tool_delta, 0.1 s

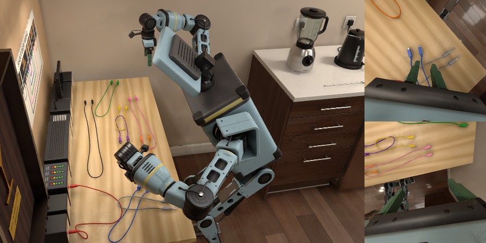R -144 899 1778, 0 100 0, -22 0 98, 110. L -109 1082 1043, 24 93 26, 72 1 -69, 29. Base. Camera 1184, 3 59 80, 100 -5 0

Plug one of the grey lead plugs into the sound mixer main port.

R500500500 L518528507487500533500
